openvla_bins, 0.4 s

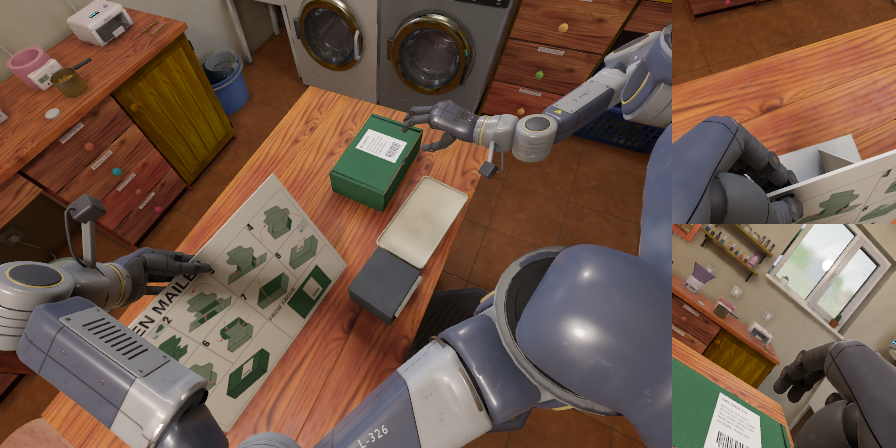R 190 -203 746, -46 9 88, -70 -64 -30, 52, tips 15 13 125, 24 80 126, 6 81 125, -10 40 66, -21 39 59. L -230 72 544, 75 13 65, 63 18 -75, 0, tips 15 -39 124, 22 -51 126, 4 -52 124, -12 -52 121, -28 -50 110. Base. Camera 1550, -10 -49 -87

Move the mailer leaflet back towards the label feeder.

128 128 128 128 128 128 139 128 128 128 128 128 128 128 128 128 128 128 128 128 128 128 128 128 128 128 128 128 17 127 141 131 129 118 130 128 121 129 128 122 129 128 122 128 128 128 128
